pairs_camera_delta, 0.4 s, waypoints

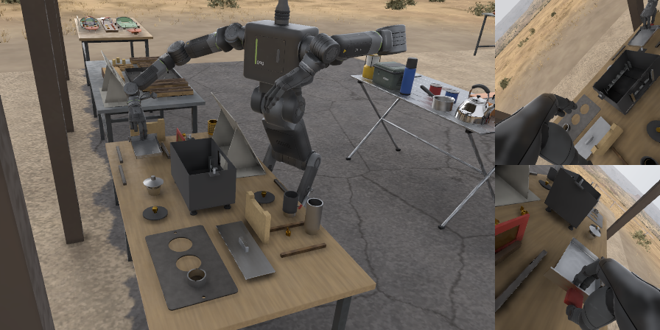R -505 -142 1987, 0 93 37, 38 34 -86, 26, tips 15 28 124, 24 69 126, 6 69 126, -10 43 56, -22 42 51. L 121 -185 1341, -4 89 46, 99 -2 13, 96, tips 15 12 123, 21 -106 124, 4 -106 125, -13 -107 122, -28 -104 102. Base. Camera 883, 4 -89 -45

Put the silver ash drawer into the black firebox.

R: position x=+7 y=-142 z=-73 rotation rx=-0.6 ry=+0.0 rz=-0.1 grip=-15 thumb thumb_x=+3 thumb_y=+29 thumb_z=-12 index index_x=-2 index_y=-17 index_z=-5 middle middle_x=+0 middle_y=-18 middle_z=-8 ring ring_x=+0 ring_y=-1 ring_z=+0 little little_x=+1 little_y=-1 little_z=+1 | L: position x=+0 y=+0 z=+0 | base forward=+0 left=+0 turn_left=+0.0
